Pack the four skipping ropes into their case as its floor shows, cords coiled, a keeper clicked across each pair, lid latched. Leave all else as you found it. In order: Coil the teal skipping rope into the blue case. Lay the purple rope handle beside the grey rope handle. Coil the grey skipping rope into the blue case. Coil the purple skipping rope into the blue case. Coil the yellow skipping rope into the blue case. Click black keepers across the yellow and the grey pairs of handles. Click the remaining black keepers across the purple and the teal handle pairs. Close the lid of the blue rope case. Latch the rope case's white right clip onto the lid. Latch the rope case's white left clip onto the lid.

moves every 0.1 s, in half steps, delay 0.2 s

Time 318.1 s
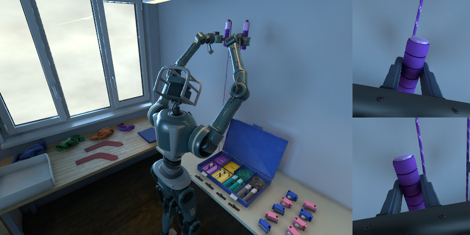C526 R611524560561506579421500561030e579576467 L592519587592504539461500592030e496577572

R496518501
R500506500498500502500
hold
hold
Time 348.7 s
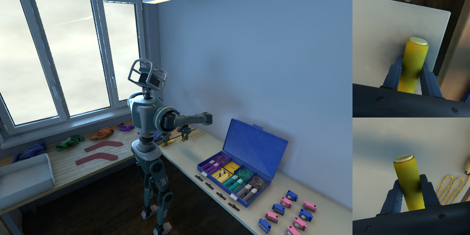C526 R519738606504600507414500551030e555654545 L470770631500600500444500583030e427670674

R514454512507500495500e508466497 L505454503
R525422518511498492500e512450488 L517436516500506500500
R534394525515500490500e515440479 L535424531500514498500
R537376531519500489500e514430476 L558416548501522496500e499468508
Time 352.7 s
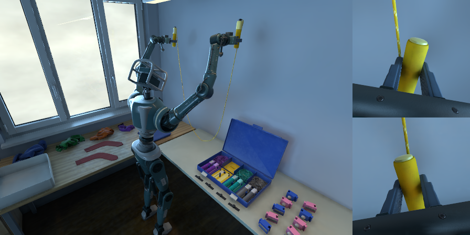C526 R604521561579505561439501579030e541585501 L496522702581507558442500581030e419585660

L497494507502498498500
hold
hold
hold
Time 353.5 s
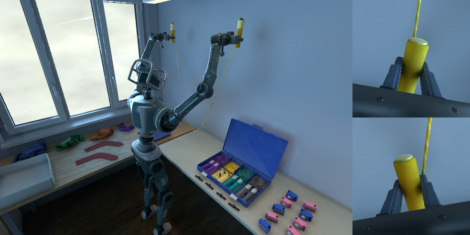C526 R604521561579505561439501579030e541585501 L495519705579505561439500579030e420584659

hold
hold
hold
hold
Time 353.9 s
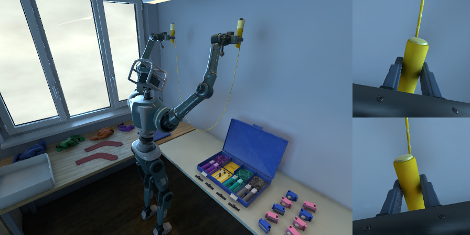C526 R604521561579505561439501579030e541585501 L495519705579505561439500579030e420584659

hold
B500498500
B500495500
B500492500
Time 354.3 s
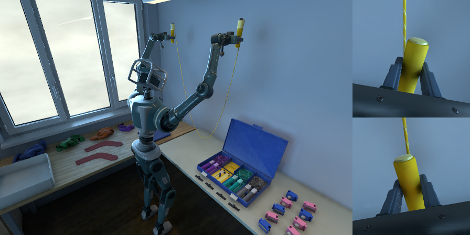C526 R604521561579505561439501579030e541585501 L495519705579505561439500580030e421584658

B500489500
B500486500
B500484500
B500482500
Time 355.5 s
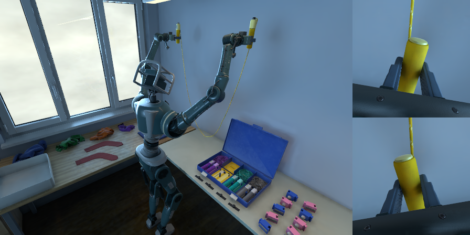C526 R619521542579505561439501579030e557585480 L509519685579505561439500579030e436584637

B500464500
B500463501
B499461501
B499461501
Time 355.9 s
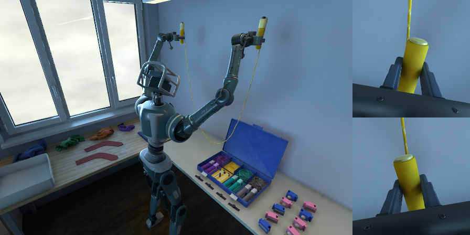C526 R628521529579505561439501579030e567585467 L519519672579505561439500579030e445584624

B499460500
B500460500
B500460500
B500461501
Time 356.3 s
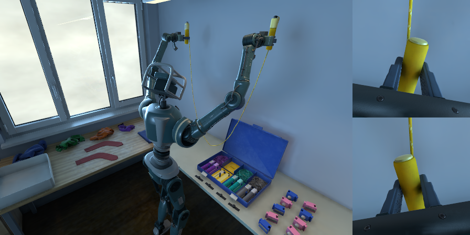C526 R638521516579505561439501579030e577585454 L528519658579505561439500579030e456584610

B499461501
B499462501
B499462500
B500463500
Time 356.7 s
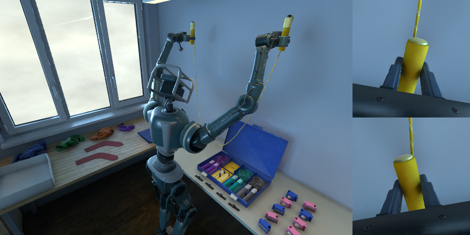C526 R648521503579505561438501579030e587585440 L538519645579505561439500579030e465584597

B500464501
B500466501
B499468500
B499470500
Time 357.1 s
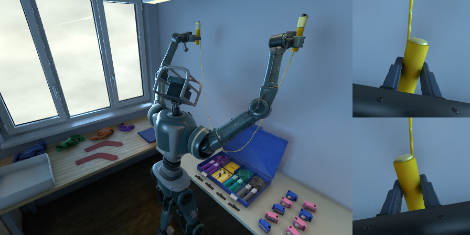C526 R658521490579505562438501579030e597585428 L548519632579505561439500579030e475584584

B500472500
B500475501
B500477501
B500479500
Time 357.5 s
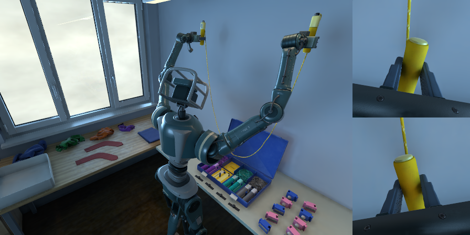C526 R666521479579505562438501579030e604585418 L555519622579505561439500579030e482584574

B500481500
B500484500
B500486500
L498500502 B499489500
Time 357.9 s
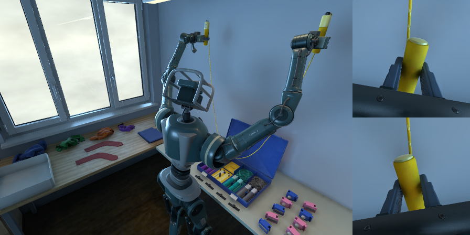C526 R671521473578505562438501579030e609585412 L560519615579505561438500579030e487584568

B499492500
B500496500
hold
hold
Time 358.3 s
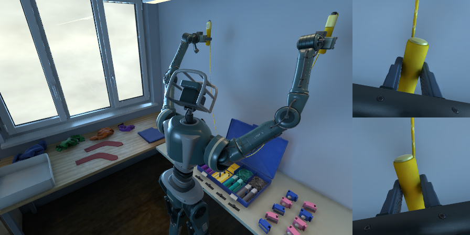C526 R673521469579505562438501579030e611585408 L563519611579505561438500579030e489584565

hold
hold
hold
hold
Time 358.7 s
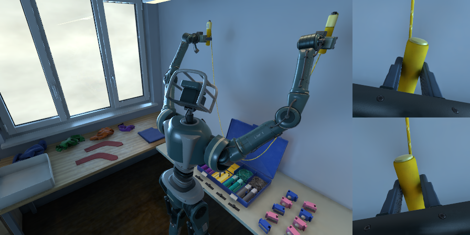C526 R673521470579505562438501579030e611585409 L563519612579505561438500579030e489584565

hold
hold
hold
hold
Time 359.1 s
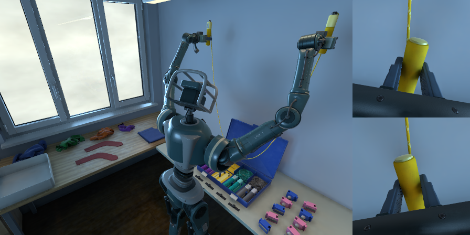C526 R673521470579505562438501579030e611585409 L563519612579505561438500579030e489584565

hold
hold
hold
hold
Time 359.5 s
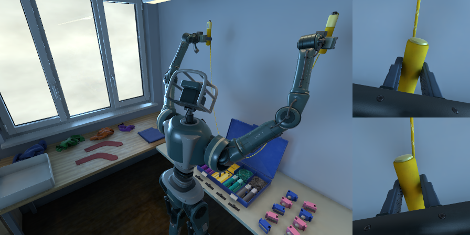C526 R674521469579505562438501579030e611585409 L563519612579505561438500579030e489584565

R484500525500498500500 L522500483500504500500
R467498550502496500500 L545500463500508500500
R452500572502492500500 L560500444502508500500
R446502581500490500500 L561498436502510500500
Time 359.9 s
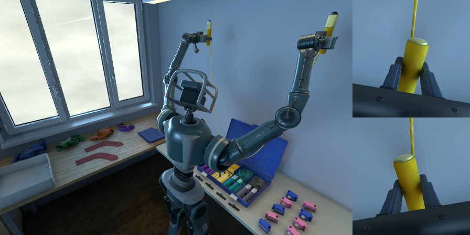C526 R671521473578504563437500578030e611585410 L566519609580505560440500580030e491584564

R435502591500488500500e489486534 L565498423500512500500
R430500598500488500500e484482539 L568500419500512500500
R426502600500488500500 L570500416500512500500
R427504604500486500500 L572498416500512500500e534484472
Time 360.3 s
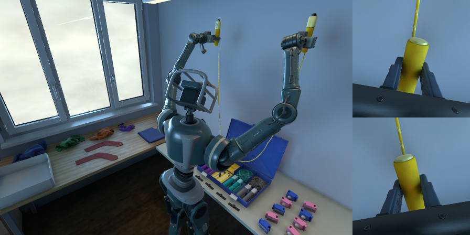C526 R659521491573504568432500573030e609582418 L580519594584504553446500584030e498582561

R429504604500486500500 L572498418500514500500e536484468
R430504600498488502500 L569498421500512500500
R433504593498490500500 L562500430500510500500
R442504586500490500500 L553500439500510498500
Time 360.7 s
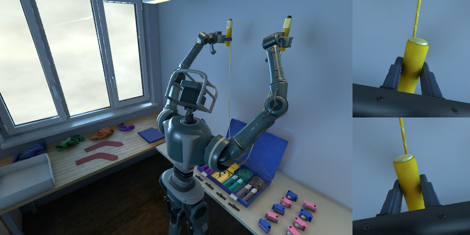C526 R643521513566505575425500566030e604579430 L596519576589505545455500589030e506579555

R452506572500492500500 L545500453500508498500
R460506559500494500500 L537500464500506500500
R472508541500496500500e479492523 L523498478
R480514527498498502500e488496512 L511498492
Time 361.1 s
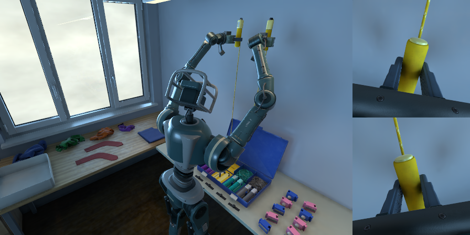C526 R631523531561506579421500561030e598578442 L607519564592504540460500592030e513578549

R486522514496500503500 L504498499
R492530511494500503500 L504500501
R499520504
hold
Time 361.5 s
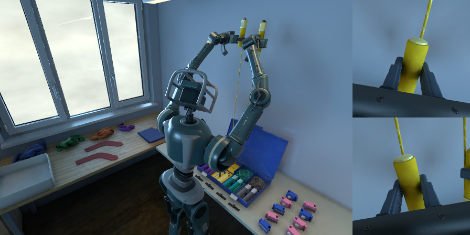C526 R627526537560508579420500560030e598578443 L609519563592504539461500592030e515577547

hold
hold
hold
hold
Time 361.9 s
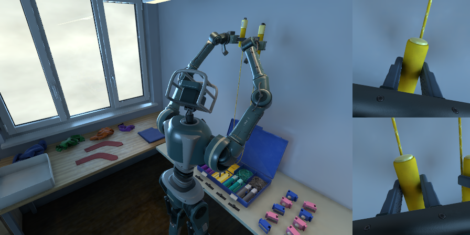C526 R627528537560509579420500560030e598578443 L610519563592504539461500592030e515578547

R500500500 L498500500
hold
L498500502
hold
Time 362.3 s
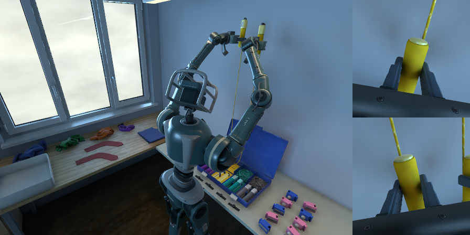C526 R627528537560509579420500560030e598578443 L609519563592505539461500592030e515578548

hold
hold
hold
hold
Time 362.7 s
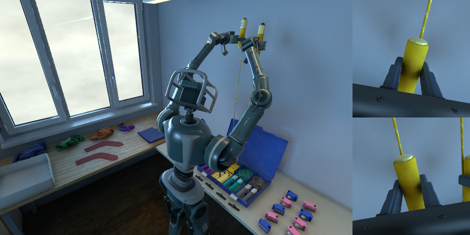C526 R627528537560509579420500560030e598578443 L609519563592505539461500592030e515578548

hold
R494512501498500502500 L496498503
R488526502497500505500 L493498505
R482540503495500505500 L487500508500502498500
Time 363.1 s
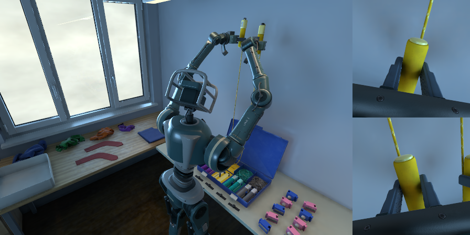C526 R627528537560509579420500560030e598578442 L609519563592505539461500592030e515578548

R480550503493500505500 L483500511
R478556503491500507500 L482500513500500500500
R476560504491500507500 L485500510
R478560501491500507500e512506488 L487500506
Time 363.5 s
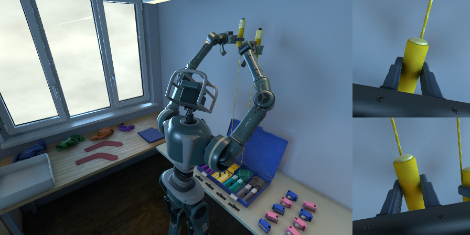C526 R622539538560516579420500560030e602580440 L606519565592504538462500592030e512578551

R480560501491500507500e510504488 L490500502
R482556499491500507500 L492498499
R482556499491500507500 L493498497
R484554498491500507500 L495500497
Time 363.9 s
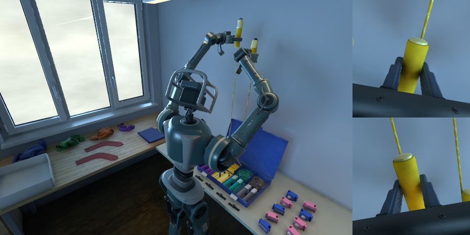C526 R617552538559524577420499561030e605582438 L604519566592504538462500592030e511579552

R484552498491500505500 L497500496
R484554498491500505500 L497500494
R483554497491500507500 L497500494
R485554496491500507500e509506493 L497500494
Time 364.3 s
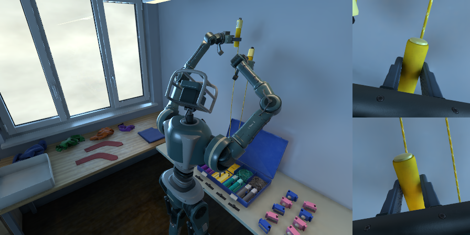C526 R614562538558531576420500561030e608584437 L603519565592504538462500592030e510579552

R487554496491500507500e509506493 L499500494
R489556494491500507500e511510494
R491556493491500507500e512512496 L501500496
R493556493491500505500 L503500495e495496497
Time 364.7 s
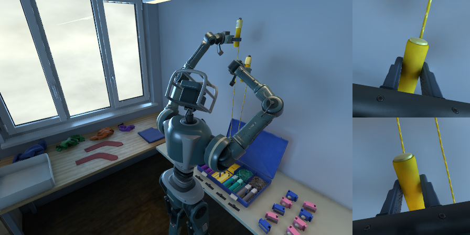C526 R611574537556539573421499561030e610586436 L602519564592504538462500592030e510579552

R495556493491500505500 L503500495
R495556493491500507500 L501498496
R495554493491500507500 L503500495
R495554493491500507500 L503500495
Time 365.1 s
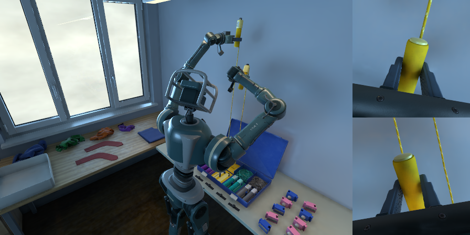C526 R610587535554546571421500561030e613589435 L603519563592504538462500592030e509578552

R495556493491500507500 L503500495
R495556493489500508500 L503500495
R495556495489500508500e508512499 L505500495
R495556495491500507500e508510499 L505500495
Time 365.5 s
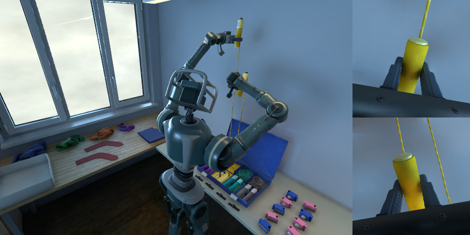C526 R608599533551554567421499561030e616592435 L604519562592504538462500592030e510578551

R495558493491500507500 L503498493
R495558493491500507500
R495558493491500507500 L501500496
R495558495489500508500 L504500497
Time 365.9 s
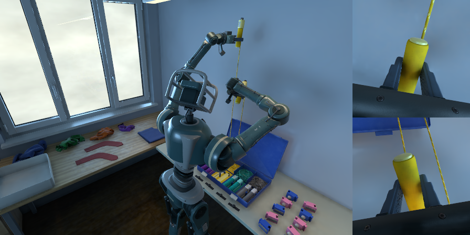C526 R607611532548561563421499561030e618595435 L605519561592504538462500592030e510577550

R495558495489500506500 L504500497
R495560495491500505500e509516503 L502500498
R495560495493500507500e508516501
R497560494491500507500 L500500498
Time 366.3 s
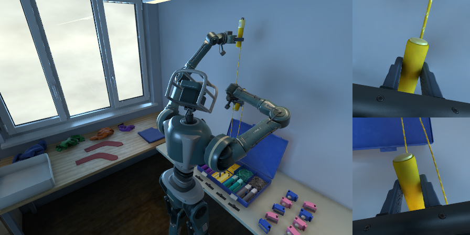C526 R606624531545568558421500561030e621599437 L605519561592504538462500592030e511577550

R497558494491500507500 L502500498
R495560495491500507500 L502500498
R495562495491500507500
R495564495491500507500
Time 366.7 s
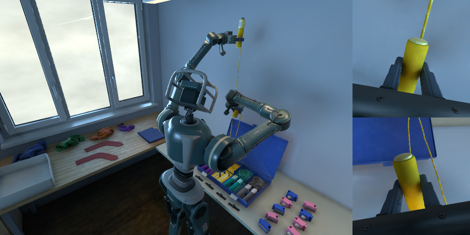C526 R605637530541574553421500561030e623604438 L606519560592504538462500592030e511577550

R497564494491500507500
R497564494489500508500e507520509 L502500498
R495564495489500508500e505518509
R495568495491500507500
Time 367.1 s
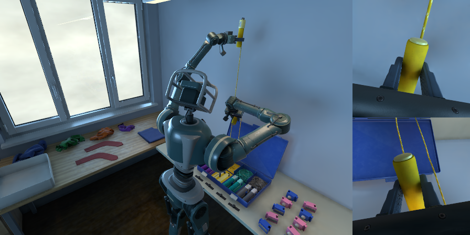C526 R604651528536580548421499561030e625610440 L606519560592504538462500592030e511577550

R495568497491500507500 L500500500
R495568497489502508500 L502498498
R495570497489504508500
R493570497489504508500
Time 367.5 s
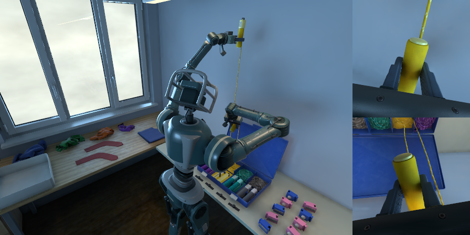C526 R603666527532585541421500561030e627616443 L606519560592504538462500592030e512577549

R492572499489504510500e501530520 L500500498
R492572499489506510500e499528520 L502500498
R492574499489506510500e499532520 L502500498
R492574499489506510500 L502500498
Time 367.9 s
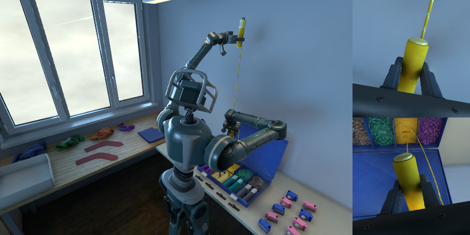C526 R602682527527591533423500564030e627623447 L606519559592504538462500592030e512577549

R492576501489508510500 L501500496
R492576501489508510500 L503500495
R492576501489506510500 L505500493
R492578501489506510500 L507500491
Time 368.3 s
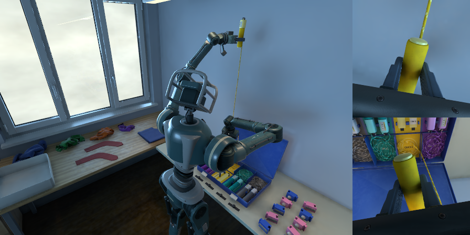C526 R600698527522595523427500568030e626632452 L606519559592504538462500592030e512577549

R492580503491508509500e489544522 L506500489
R491584505492512511500e487546522 L508502489
R490586503490512512500e484550525 L510502486
R490588503490512512500e481554523 L512504486
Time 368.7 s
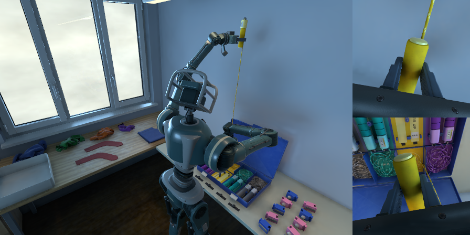C526 R598716527516598515431500572030e624642457 L608519557592504538462500592030e513577548

R492586503492512511500 L512502484
R496580501492510511500 L513502482
R498574498491506509500 L513502482
R500570490493502509500 L513502482
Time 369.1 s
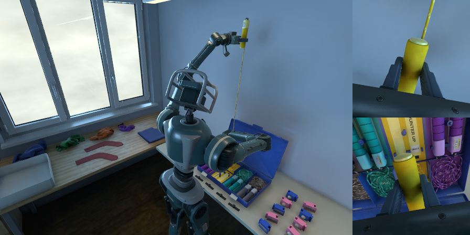C526 R596735528508600506438500578030e620654461 L610520554592504538462500592030e515576546

R499566480495500509500 L513502482500500502500
R495556470497500507500e498526488 L511502480
R489546465 L511502480
R480530463 L511504482
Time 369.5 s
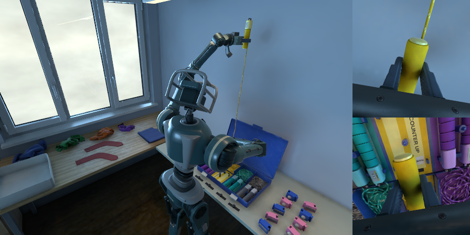C526 R596750525501600501439500579030e617663460 L613520550592505538462500592030e517576543

R469518458 L512504484
R463510455 L510502486498500500500
R457508454498500500500 L508500487
R459506458 L506500489
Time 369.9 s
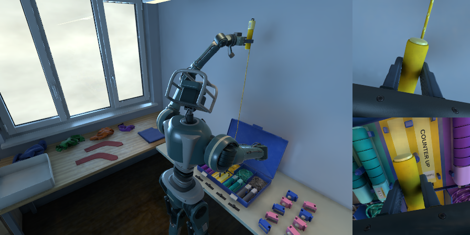C526 R590756515500600501439500579030e619665456 L616521546592505538462500592030e519576541

R465504467e505500493 L507502491
R481500483
hold
hold
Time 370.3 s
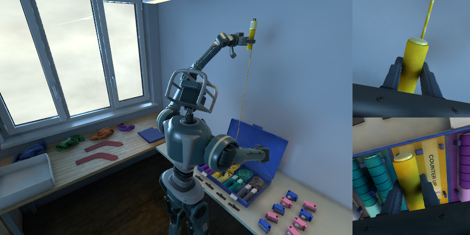C526 R583757508500600500439500579030e620666454 L618522544592506538462500592030e520576539

R500500500
hold
hold
hold
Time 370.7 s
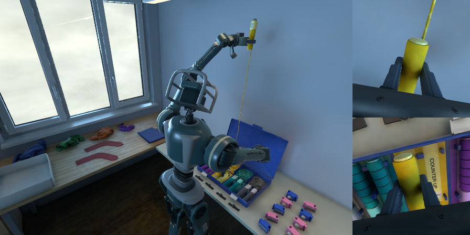C526 R583757508500600500439500579030e620666454 L618521544592505538462500592030e520576539

hold
hold
hold
R503516504 L500512500500500502500
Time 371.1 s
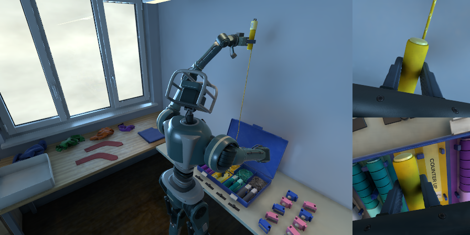C526 R583757508500600500439500579030e620666454 L618521544592506538462500592030e520576539

R503532506502500500500 L498526500499500506500e487500518
R503536504 L496538501497500509500
R500532502 L491546495495500509500
R500530502 L491556493495502509500
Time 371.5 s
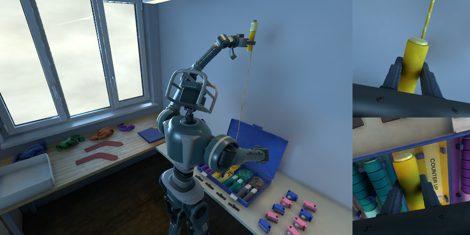C526 R583761509500600500439500579030e618669455 L617525544592508539461500592030e518576542

R500530500 L491560495496502511500
R500528500 L491560495496500511500
R500524500500502500510 L491558493496500511500
R500514500500502500509 L491556495496500511500e485508521
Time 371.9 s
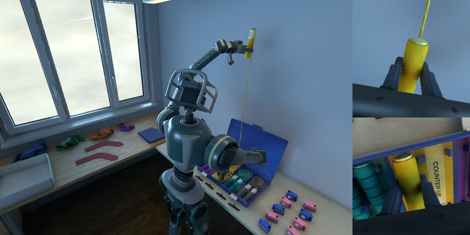C526 R583768509500600500439500579030e616673455 L615537543591516538462500593030e515579550

R500506500500500500500 L491554495496500511500
L491554495496500511500
L491556495496500511500
L491556495496500511500
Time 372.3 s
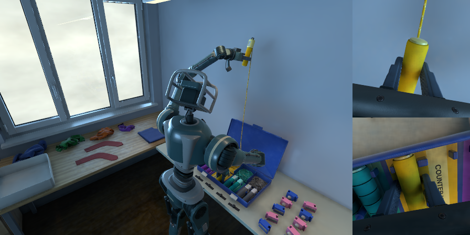C526 R583771509500600500440500580039e615674455 L613549542590524537462500592030e512581555

R500496500 L491556497496500511500
R500480500 L491558497496500511500
R500460500e516472500 L491558495496500511500e491510518
R502436498e524456496 L491558495496500511500e490508516
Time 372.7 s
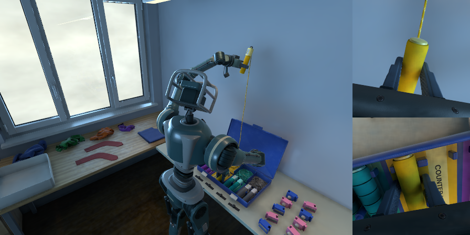C526 R583769509500600501439500580039e616673455 L611563541587533536462500592030e511584559

R504422489e528452488 L489556496496500511500e492510515
R513440466e533460467 L491558495496500511500e496514515
R525466441500500500503e537470448 L491558495496500511500e498514514
R531482426e535476436 L493556495496500511500e498514512
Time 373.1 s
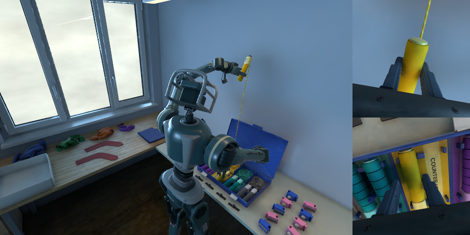C526 R585755506500600501439500580039e622664452 L609576540584541535462500592030e509587562

R533486424 L491556495496500511500e498512512
R531490422 L491558495496500511500e498514512
R533490424498500500503 L491560497496500513500e500514512
R533490424 L491558497496500513500e500514512
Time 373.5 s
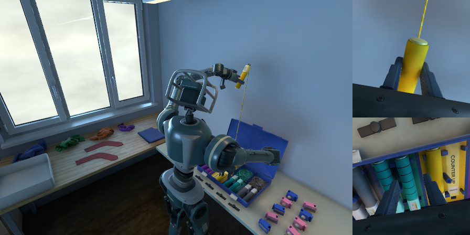C526 R591751492500600501439499580042e629659436 L607587539581547534462500592030e508590565

R531490428 L491556495496500511500e500514512
R525492439 L491558495494500511500e502516512
R518494457 L491560497494500511500e502516512
R511496478 L491560497496500511500
